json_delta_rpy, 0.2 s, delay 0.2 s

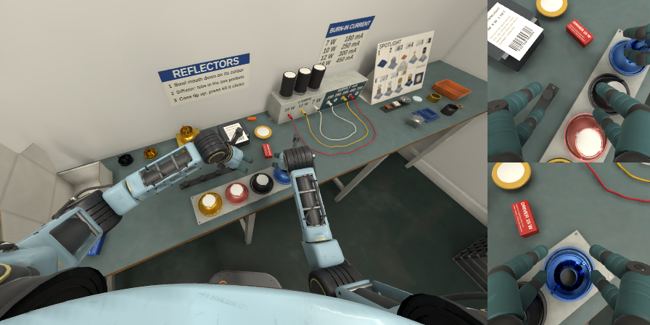R 544 -140 876, 54 -9 -84, -15 -99 0, 49, tips 19 -32 131, 19 33 131, -19 34 131, -19 -35 132. L 514 49 920, 45 -27 -85, -52 -86 0, 64, tips 19 40 131, 19 -40 131, -19 -40 131, -19 40 131. Base. Camera 126 6 1456, 58 4 -82, 7 -100 0

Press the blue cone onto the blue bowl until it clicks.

{"right": {"position": {"x": 9.9, "y": -36.6, "z": 6.5}}, "left": {"position": {"x": 7.1, "y": -42.6, "z": -2.7}, "rotation": {"roll": 0.0, "pitch": -0.3, "yaw": 0.7}, "grip": 0.25, "thumb": {"thumb_x": 0.0, "thumb_y": -7.5, "thumb_z": 0.0}, "index": {"index_x": 0.0, "index_y": 7.1, "index_z": 0.0}, "middle": {"middle_x": 0.0, "middle_y": 7.4, "middle_z": 0.0}, "ring": {"ring_x": 0.0, "ring_y": -7.1, "ring_z": 0.0}}}
